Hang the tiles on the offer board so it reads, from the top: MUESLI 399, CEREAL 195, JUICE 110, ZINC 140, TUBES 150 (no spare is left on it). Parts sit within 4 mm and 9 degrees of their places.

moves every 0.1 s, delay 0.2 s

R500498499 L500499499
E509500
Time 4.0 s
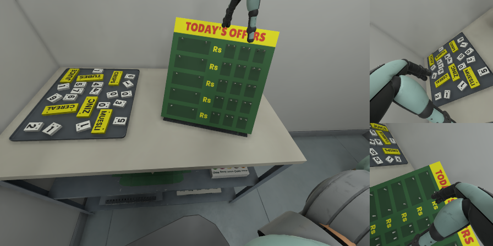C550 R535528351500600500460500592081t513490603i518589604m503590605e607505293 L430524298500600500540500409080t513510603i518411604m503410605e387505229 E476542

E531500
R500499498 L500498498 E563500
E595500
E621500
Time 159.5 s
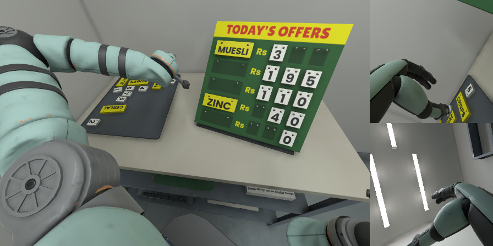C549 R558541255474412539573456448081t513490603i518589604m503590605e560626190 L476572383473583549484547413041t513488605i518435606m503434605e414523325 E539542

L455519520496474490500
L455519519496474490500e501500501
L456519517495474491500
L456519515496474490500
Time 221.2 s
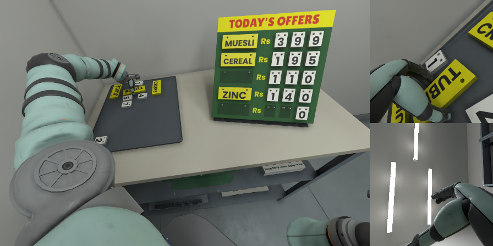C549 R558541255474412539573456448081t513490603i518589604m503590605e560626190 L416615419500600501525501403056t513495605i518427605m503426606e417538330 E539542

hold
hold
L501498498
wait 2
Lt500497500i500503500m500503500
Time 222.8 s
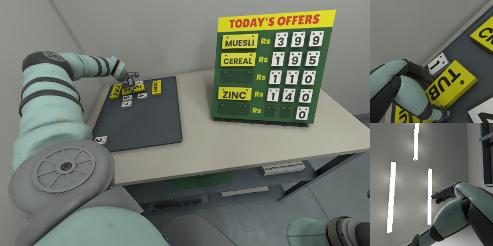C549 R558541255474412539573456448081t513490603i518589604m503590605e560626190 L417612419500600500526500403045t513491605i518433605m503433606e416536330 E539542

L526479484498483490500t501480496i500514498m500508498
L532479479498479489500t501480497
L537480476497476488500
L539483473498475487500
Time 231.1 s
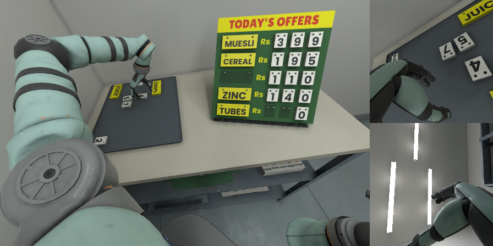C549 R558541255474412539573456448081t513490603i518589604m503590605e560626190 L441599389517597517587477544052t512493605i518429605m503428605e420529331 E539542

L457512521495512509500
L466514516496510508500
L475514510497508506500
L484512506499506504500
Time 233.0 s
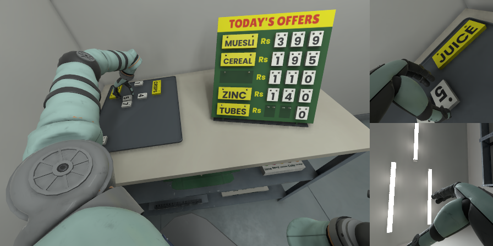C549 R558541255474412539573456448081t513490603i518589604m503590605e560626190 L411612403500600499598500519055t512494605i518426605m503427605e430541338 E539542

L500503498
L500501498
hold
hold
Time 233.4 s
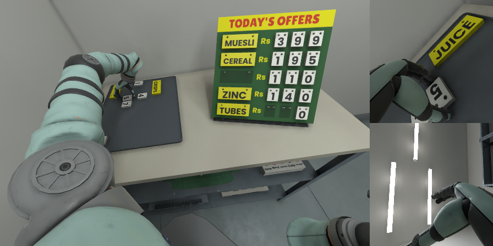C549 R558541255474412539573456448081t513490603i518589604m503590605e560626190 L411615403500600499598500519056t512495605i518426605m503426605e431543338 E539542

L500498498
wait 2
Lt500498500i500503500m500503500
L501499498t500496500i500505500m500505500
hold
Lt500496500i500505500m500505500
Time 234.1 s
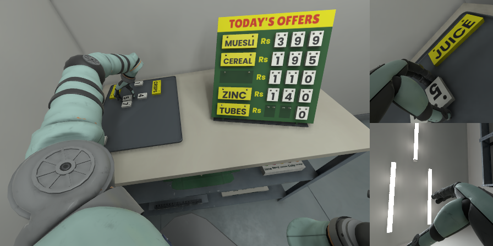C549 R558541255474412539573456448081t513490603i518589604m503590605e560626190 L411615403500600499598500519054t512494605i518427605m503428605e431543338 E539542

L500495499t500496500i500505500m500505500
L500492499t500496500i500505500m500505500
L500489498t500501500i499500500m501500500
L501487497t501493499i500504499m500502499
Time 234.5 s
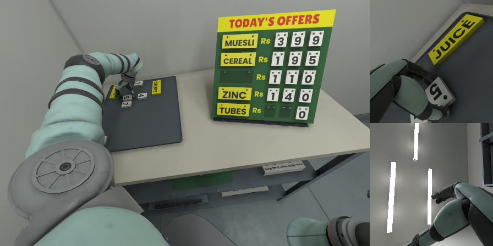C549 R558541255474412539573456448081t513490603i518589604m503590605e560626190 L411615403500600499598500518046t512491605i518433605m503433605e431543338 E539542

L507484494502497499500t501485498i500508499m500504499
L516481489503494498500t501479497i500512499m500506499
L524478484503492497500t501481497i499511498
L531477480504489496500t501480497i499514498m500508499
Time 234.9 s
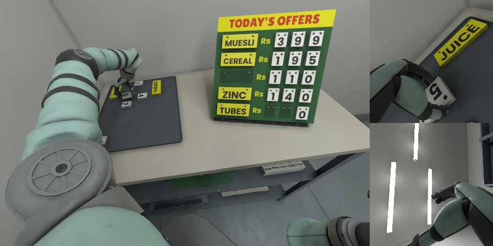C549 R558541255474412539573456448081t513490603i518589604m503590605e560626190 L414609402501600501598499522044t513490604i518434605m503433605e429539337 E539542

L538475475506487495500m500509498
L543473471507486494500
L545473469507485494500
L545473468507485495500
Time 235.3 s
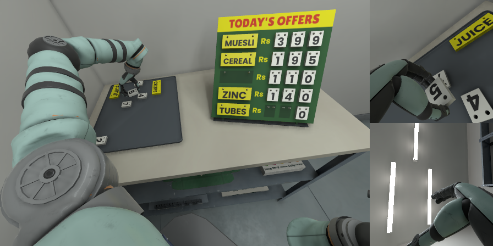C549 R558541255474412539573456448081t513490603i518589604m503590605e560626190 L431598392507599512591489540043t512489604i518434605m503434605e421528331 E539542

L545474468506485495500
L545474468506485495500
L545474468507485495500
L546474468507485495500
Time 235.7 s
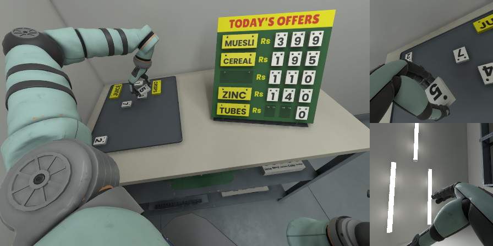C549 R558541255474412539573456448081t513490603i518589604m503590605e560626190 L449588381510597524581478555042t512490604i517434605m503434605e419525329 E539542

L547476468507485495500
L547478470508485495500e516491506
L545483477507485496500e521493509
L541489484507486496500
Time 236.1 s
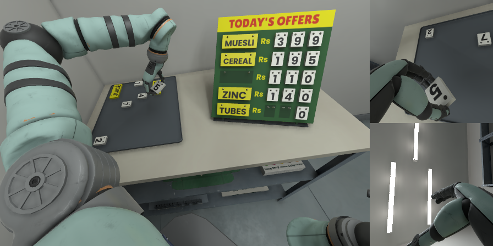C549 R558541255474412539573456448081t513490603i518589604m503590605e560626190 L472577366509591540562464569042t512489604i517434605m503434605e422521329 E539542

L533494490506488497500
L525496493504491497500
L514497495
L504498497500499499500
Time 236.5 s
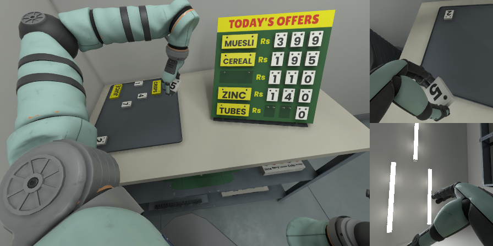C549 R558541255474412539574456448081t513490603i518589604m503590605e560626190 L485574362505587549549455575042t512490604i517434605m503434605e429520332 E539542

hold
hold
L500498499 B500500499
B498502493
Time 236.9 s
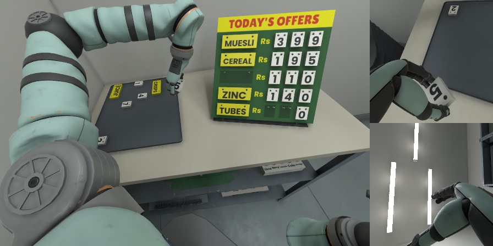C549 R558541255474412539573456448081t513490603i518589604m503590605e560626190 L487574362505587549546454576042t512489604i517434605m503434605e431521333 E539542

B495507480
B493511466
B490515453
B488518443
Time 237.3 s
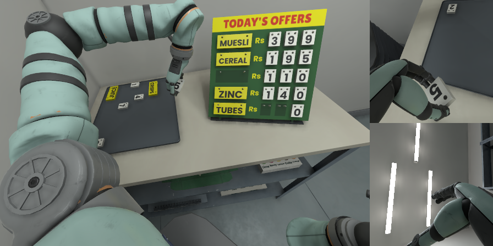C549 R557541255474411539574456448081t513490603i518589604m503590605e559626190 L487574362505587549546454576042t512489604i517434605m503434605e430521333 E539542

B486521436
B485523431
B485523429
B486523430
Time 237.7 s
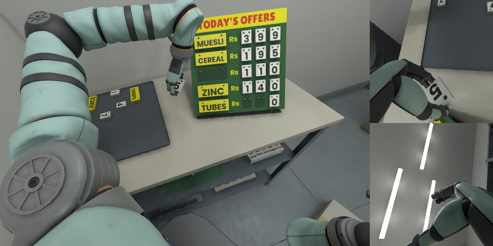C549 R558541255474412539574456448081t513490603i518589604m503590605e562626192 L487574362505587549546454576042t512489604i517434605m503434605e429521332 E539542

B487521434
B488519441
B490516452
B492512464
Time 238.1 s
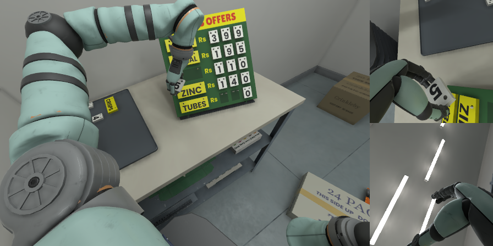C549 R558541255474412539573456448081t513490603i518589604m503590605e560626190 L487574362505587549546455576042t512489604i517434605m503434605e432521334 E539542

B495507477
B498503490
hold
hold
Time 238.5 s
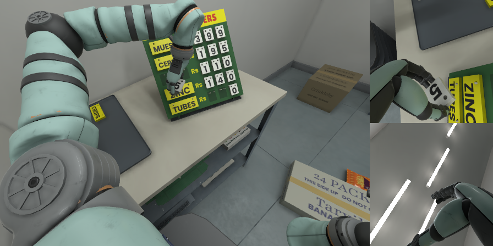C549 R558541255474412539573456448081t513490603i518589604m503590605e561626190 L488574362505587549546454576042t512489604i517434605m503434605e432521333 E539542

hold
hold
L507501500502497499500
L517504502503493499500t500479497i500513498m500507499
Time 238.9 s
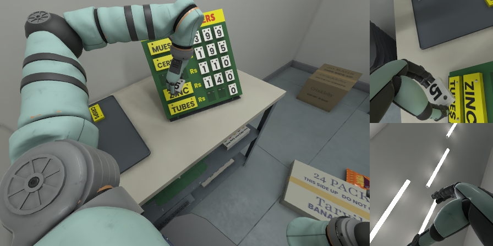C549 R558541255474412539574456448081t513490603i518589604m503590605e560626190 L487574362505587549546454576042t512489604i517434605m503434605e431521333 E539542

L527508505505490498500
L535511507507487497500
L544514508509483496500
L552517509511479494500
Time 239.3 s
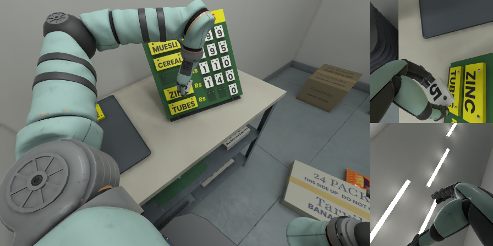C549 R558541255474412539574456448081t513490603i518589604m503590605e560626190 L498578365499583556533448578043t511489605i518434605m503434606e441523337 E539542

L557521510513477493500
L558523511513477493500
L553524512512478492500
L545524514512480492500
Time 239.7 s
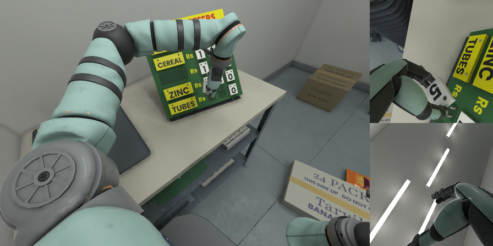C549 R558541255474412539574456448081t513490603i518589604m503590605e560626190 L519586370487574566506435575043t511489605i518434605m503434606e456529341 E539542

L530523516510486494500t503480496m500508498
L516521516507491496500
L506516513504494497500
L501510509
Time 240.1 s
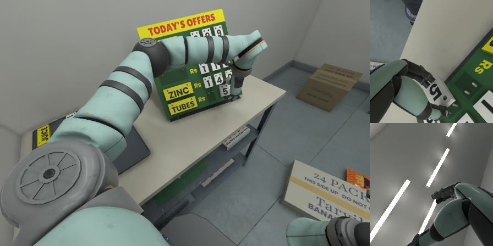C549 R557541255475411539574456448081t513490603i518589604m503590605e559626190 L535596377474566571482425563043t511489605i518434605m503434606e475539341 E539542

L499504504501500499500
L499500500
L500498499501500500500
hold
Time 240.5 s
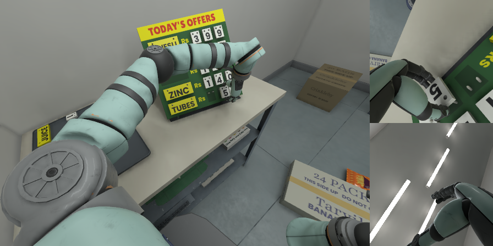C549 R557541255474412539574456448081t513490603i518589604m503590605e559626190 L536601380473565571478424561042t512489604i518434605m503434605e478543340 E539542

hold
L499499501
L499500502500501500500
L499502502
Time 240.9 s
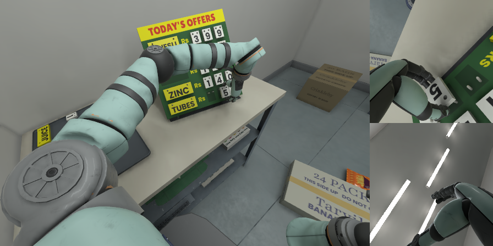C549 R558541255474412539574456448081t513490603i518589604m503590605e559626190 L536601381473564572478423560042t512489604i518434605m503434605e478544340 E539542

L499502502
L498502503
L498501503
L498501503
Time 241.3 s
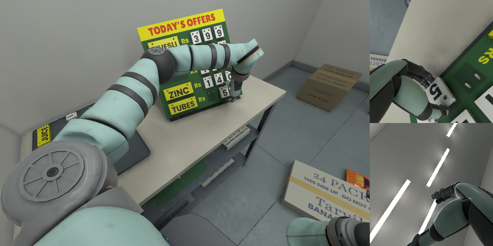C549 R558541255474412539574456448081t513490603i518589604m503590605e559626190 L536603383473564572478423561042t512489604i518434605m503434605e478545340 E539542

L498502503
L498502503
L498502503
L498501503
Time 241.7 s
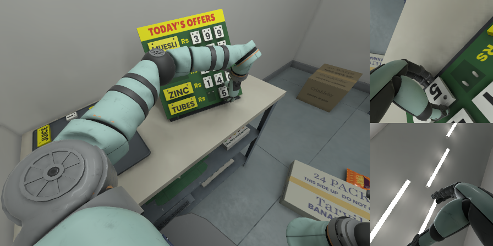C549 R558541255474411539574456448081t513490603i518589604m503590605e559626190 L535604384473564572478423561042t512489604i518434605m503434605e479545340 E539542

L498500501
hold
L500498498
hold
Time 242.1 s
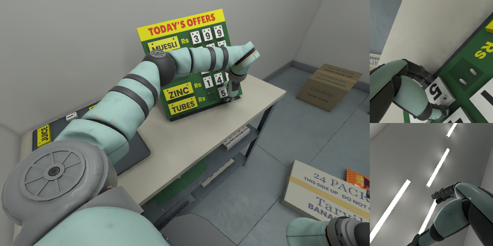C549 R558541255474412539574456448081t513490603i518589604m503590605e559626190 L535605385473564572478423561042t512489604i518434605m503434605e479546340 E539542

hold
L499498499
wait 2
Lt500490499i500507499m500504499
L500497498t500499500i500500501m500501500
Lt500501500i500499500m500499500
Lt500501500i500498500m500498500
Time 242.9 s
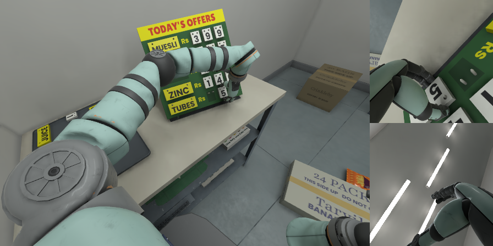C549 R557541255474412539574456448081t513490603i518589604m503590605e559626190 L535605385473564572478423561043t512490604i518434605m503434605e479546340 E539542

Lt500502500m500498500
Lt500503500i500498500m500497500
L500496496t500504500i500496500m500497500
L501493492i500497500m500497500
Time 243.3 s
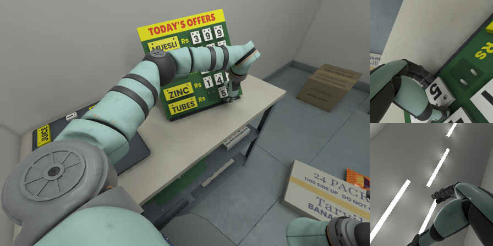C549 R558541255474412539574456448081t513490603i518589604m503590605e559626190 L535604385473564572478423560048t512492604i518431606m503431606e479546340 E539542

L503489488
L504485484499499499500t500499500
L496484483497496497500
L484485484494492496500m501500500
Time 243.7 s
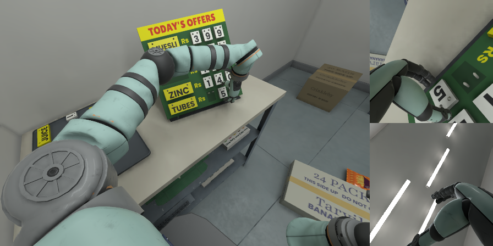C549 R558541255474412539574456448081t513490603i518589604m503590605e560626190 L536601381473564572478423560054t512495604i518428606m503428606e478543340 E539542

L473485483491488493500
L465484482489485491500
L455483481488482490500
L447483481486479489500
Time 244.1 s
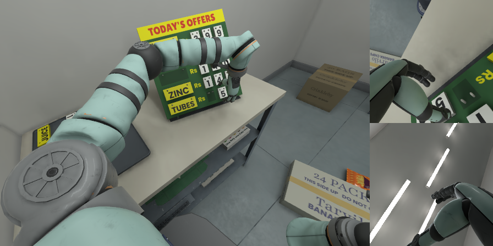C549 R557541255474412539574456448081t513490603i518589604m503590605e559626190 L528595373470574561463432564053t512494604i518428606m504428606e462540343 E539542

L443484482485478488500
L440486484486477489500
L439488485486477490500
L438489486487477491500
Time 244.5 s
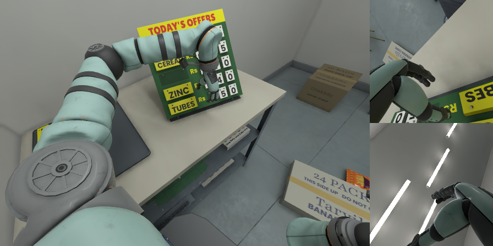C549 R558541255474412539573456448081t513490603i518589604m503590605e560626190 L505589365470589535433454558053t512494604i518428606m504428606e433539338 E539542

L438490488488476492500
L438492490489476493500
L437495494490475493500
L438499498491474493500
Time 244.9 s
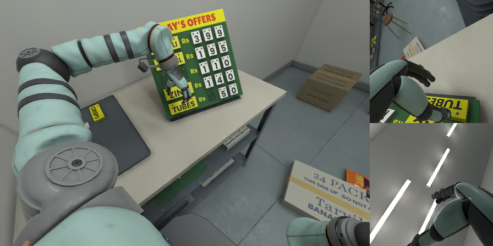C549 R558541255474412539573456448081t513490603i518589604m503590605e560626190 L478586358475597508411474537053t512494604i518428606m504428606e408529321 E539542

L440504503493473494500
L443508509495473496500e489484474
L445511511497473497500e492492481
L446513512498472497500e494495485
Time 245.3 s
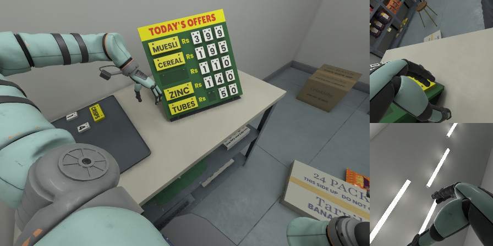C549 R558541255474412539573456448081t513490603i518589604m503590605e560626190 L451587358487598489401487500053t512494604i518428606m504428606e400517305 E539542

L447513512499472498500
L448512511500472499500
L450511509501472499500
L452510508502472500500
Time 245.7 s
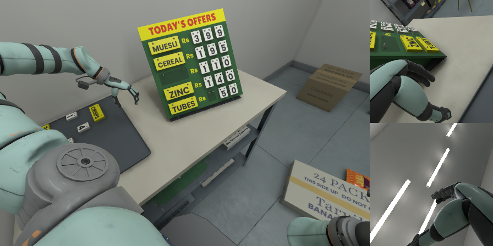C549 R558541255474412539573456448081t513490603i518589604m503590605e560626190 L427593364498598482409491459053t512494604i518428606m504428606e398515300 E539542

L452509508502472501500
L453507507502472502500
L455506505502472503500
L456505504502472503500e497502496
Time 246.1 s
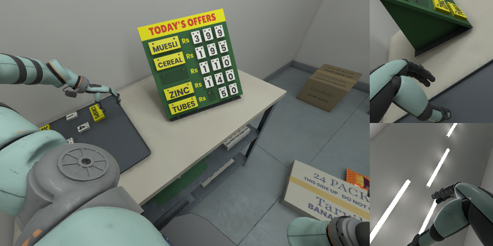C549 R558541255474412539573456448081t513490603i518589604m503590605e560626190 L408598367505599485431493428053t512494604i518428606m504428606e397515298 E539542

L457504503502472503500e497502497
L458503502502472503500
L459503501502472504500
L460503501502472504500
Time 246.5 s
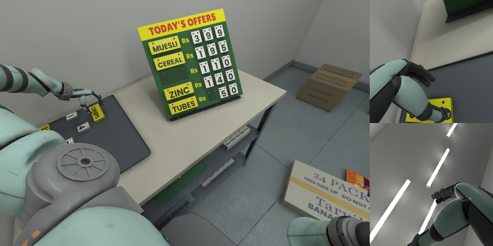C549 R558541255474412539573456448081t513490603i518589604m503590605e560626190 L388600370508599490469493405053t512494604i518428606m504428606e396515296 E539542

L460503501502472504500
L461504500502473504500
L464507499502475504500
L469510499502477504500
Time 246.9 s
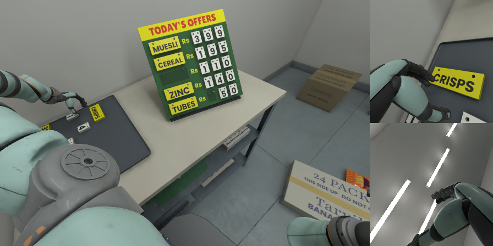C549 R558541255474412539573456448081t513490603i518589604m503590605e560626190 L366603371505600496517495402053t512494604i518428606m504428606e397515299 E539542

L475511500501481503500
L481511500501485502500
L487510499501489501500
L492508499501493501500
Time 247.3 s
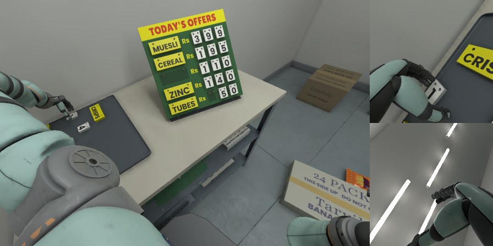C549 R558541255474412539573456448081t513490603i518589604m503590605e560626190 L353607370501600499546498411053t512494604i518428606m504428606e398518304 E539542

hold
L500500499
hold
hold
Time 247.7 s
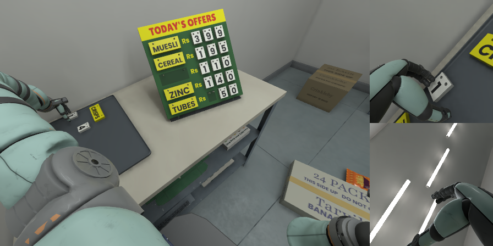C549 R558541255474412539573456448081t513490603i518589604m503590605e560626190 L349610370500600500556500417053t512494604i518428606m504428606e399521307 E539542

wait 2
L502497499496500497500
L503495498492500495500
L504495497491500495500
L504496497492500495500
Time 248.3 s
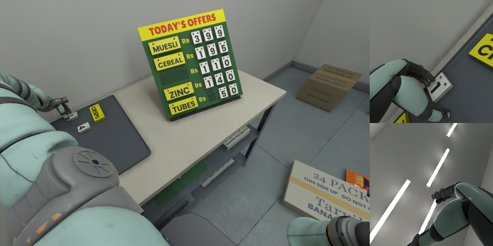C549 R558541255474412539573456448081t513490603i518589604m503590605e560626190 L349610371502600498555497417053t512494604i518428606m504428606e399522308 E539542

L502501498
L500505499499500499500
L500505499
L501503498
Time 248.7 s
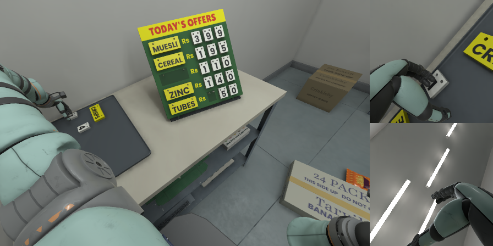C549 R558541255474412539573456448081t513490603i518589604m503590605e560626190 L351610370508599487555484418053t512494604i518428606m504428606e400523310 E539542

L503500495
L505500492
L506500491
L506500490
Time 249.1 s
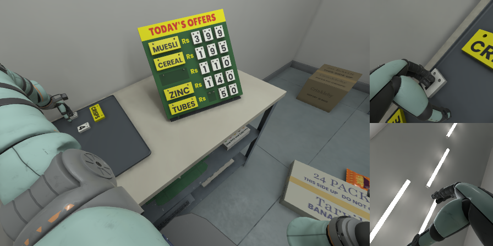C549 R558541255474412539573456448081t513490603i518589604m503590605e560626190 L351612369508599487555484418053t512494604i518428606m504428606e400524310 E539542

L505500490i499502500
L505499491
L504498493i499502499
L502496496
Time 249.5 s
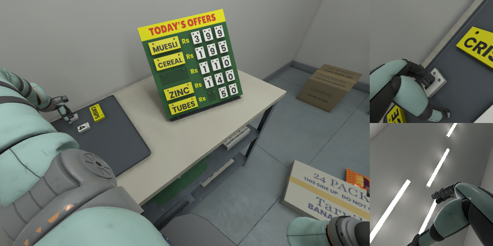C549 R558541255474412539573456448081t513490603i518589604m503590605e560626190 L353612366508599487555485418053t512494604i518427606m504428605e400520309 E539542

L500492498
L499490500i501499500
L496493505504500502500
L492497510507500505500
